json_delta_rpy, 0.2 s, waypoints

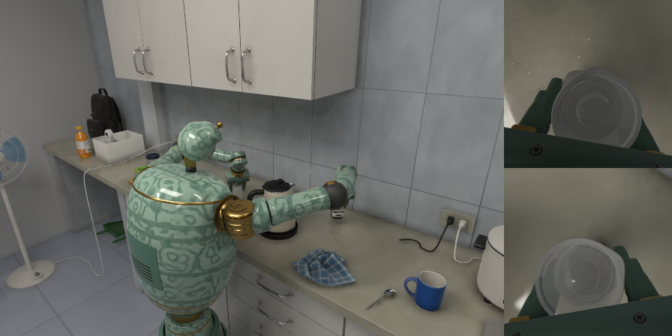R 678 -255 88, 29 30 -91, 71 -70 0, 54. L 527 226 86, 23 33 -92, 83 -55 1, 54. Base. Camera -556 -885 818, 68 63 -37, 67 -74 -3

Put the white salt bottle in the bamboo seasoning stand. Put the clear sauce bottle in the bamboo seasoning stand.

{"right": {"position": {"x": 1.0, "y": 0.4, "z": 9.3}, "grip": 0.40}, "left": {"position": {"x": -0.2, "y": -0.7, "z": 9.9}, "rotation": {"roll": 0.1, "pitch": 0.0, "yaw": 0.0}, "grip": 0.39}, "base": {"forward": 0.0, "left": -0.2, "turn_left": 0.0}}
